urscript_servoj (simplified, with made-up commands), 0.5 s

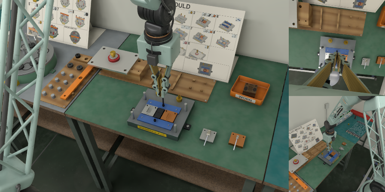R joints 11 27 122 0 32 170, 633 -118 907, 0 0 -100, -2 -100 0, 3. Torso joints 34. Base. Camera -55 -458 1672, 60 36 -72, 44 -90 -9
servoj([0.1947, 0.4640, 2.1287, 0.0046, 0.5513, 2.9593])
rq_move(250)
set_torso([0.034])
set_base([0.000, 0.000, 0.0000])

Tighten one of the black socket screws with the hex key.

servoj([0.1979, 0.4564, 2.1218, 0.0021, 0.5650, 2.3435])
rq_move(255)
